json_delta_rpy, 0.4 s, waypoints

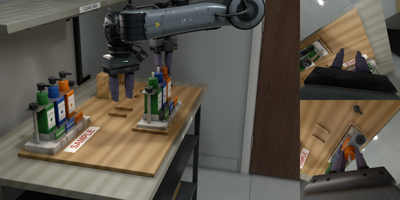R 238 -94 187, 0 0 -100, -67 -74 0, 32. L 262 273 201, 0 0 -100, 62 79 0, 37. Base. Camera -142 1289 580, 28 -90 -34, -95 -30 0

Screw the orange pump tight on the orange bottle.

{"right": {"position": {"x": -0.3, "y": -0.8, "z": 0.6}, "rotation": {"roll": 0.1, "pitch": 0.0, "yaw": -50.7}, "grip": 0.26}, "left": {"position": {"x": 0.1, "y": -0.3, "z": 0.0}}}
